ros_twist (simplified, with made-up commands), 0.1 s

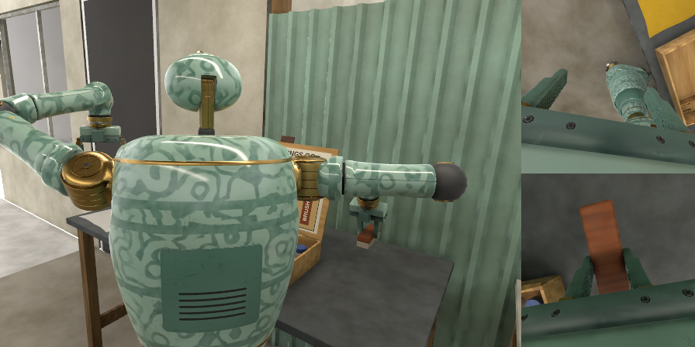R 291 -559 145, 23 -25 -94, -72 -69 1, 41. L 449 306 354, 0 0 -100, 0 -100 0, 110. Base. Camera -696 39 599, 95 -20 -23, -20 -98 4

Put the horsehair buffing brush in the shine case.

right_twist: {linear: {x: 0.068, y: 0.011, z: -0.004}, angular: {x: -0.02, y: 0.04, z: 0.10}}
right_gripper: {position: 0.034}
left_twist: {linear: {x: 0.000, y: 0.000, z: 0.000}, angular: {x: 0.00, y: 0.00, z: 0.00}}
left_gripper: {position: 0.110}
cmd_vel: {linear: {x: 0.008, y: 0.037}, angular: {z: -0.15}}
